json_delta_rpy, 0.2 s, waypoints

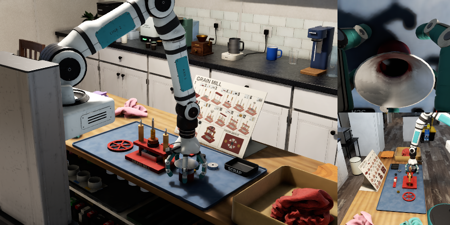R 476 -154 40, 0 0 -100, 86 52 0, 104, tips 0 -60 147, 57 -18 147, 36 49 147, -35 49 147, -57 -19 147. Base. Camera -710 -1021 804, 73 59 -34, 63 -78 0

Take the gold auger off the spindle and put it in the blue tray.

{"arm": {"position": {"x": 1.1, "y": 0.0, "z": 9.1}, "rotation": {"roll": -0.1, "pitch": 0.0, "yaw": 0.0}, "thumb": {"thumb_x": 0.0, "thumb_y": -0.2, "thumb_z": 0.0}, "index": {"index_x": -0.2, "index_y": -0.2, "index_z": 0.0}, "middle": {"middle_x": 0.0, "middle_y": -0.2, "middle_z": 0.1}, "ring": {"ring_x": -0.1, "ring_y": 0.6, "ring_z": 0.0}, "little": {"little_x": -0.4, "little_y": -0.1, "little_z": 0.0}}}
